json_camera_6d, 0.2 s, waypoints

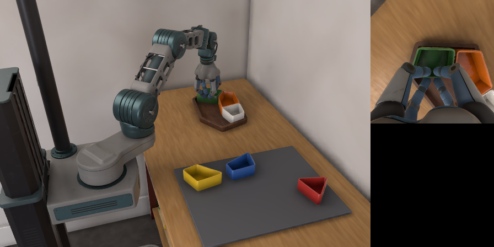R 103 -133 1703, 6 81 58, 41 51 -76, 16, tips 0 -17 155, 17 0 157, 0 18 156, -18 0 156. Base. Camera 834, -4 -85 -52
{"arm": {"position": [0.103, -0.133, 1.703], "rotation": [0.911, -0.283, 0.300, 0.407, 0.510, -0.758], "gripper": 0.016, "thumb": [0.000, -0.017, 0.155], "index": [0.017, 0.000, 0.157], "middle": [0.000, 0.018, 0.156], "ring": [-0.018, 0.000, 0.156]}, "base": [0.000, 0.000, 0.000]}

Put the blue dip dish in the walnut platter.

{"arm": {"position": [0.104, -0.158, 1.670], "rotation": [0.911, -0.282, 0.300, 0.407, 0.510, -0.758], "gripper": 0.020, "thumb": [0.000, -0.019, 0.157], "index": [0.019, 0.000, 0.157], "middle": [0.000, 0.020, 0.157], "ring": [-0.019, 0.000, 0.156]}, "base": [0.000, 0.000, 0.000]}
